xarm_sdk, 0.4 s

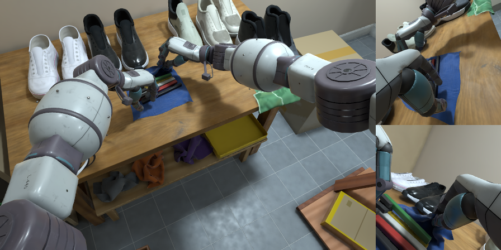R 1021 -24 816, 44 48 -76, 65 41 64, 0, tips 21 47 155, 30 62 155, 6 60 155. L 876 100 805, 2 -5 -100, -47 88 -5, 35, tips 21 -30 153, 30 -86 155, 6 -86 155. Base. Camera 310 221 1495, 50 -25 -83, -43 -90 1
right.set_servo_cartesian([1020.8, -24.5, 815.9, 139.9, -7.5, 128.5])
right.set_gripper_position(0)
right.move_thumb(20.8, 47.4, 155.0)
right.move_index(29.9, 61.9, 154.5)
right.move_middle(6.3, 59.6, 154.6)
left.set_servo_cartesian([875.5, 99.6, 804.9, -177.0, -0.2, -151.9])
left.set_gripper_position(253)
left.move_thumb(21.2, -30.0, 153.1)
left.move_index(29.7, -85.5, 154.9)
left.move_middle(6.1, -86.0, 154.7)
base.move(0.0, 0.0, 0.0)

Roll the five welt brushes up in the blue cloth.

right.set_servo_cartesian([1020.7, -24.4, 815.9, 139.9, -7.5, 128.6])
right.move_thumb(22.9, 68.8, 148.1)
right.move_index(29.1, 52.5, 150.8)
right.move_middle(6.4, 55.3, 152.6)
left.set_servo_cartesian([865.1, 99.7, 787.9, -176.7, -0.2, -164.7])
left.set_gripper_position(252)
left.move_thumb(21.4, -30.5, 153.9)
left.move_index(29.7, -85.6, 154.9)
left.move_middle(6.1, -86.0, 154.6)
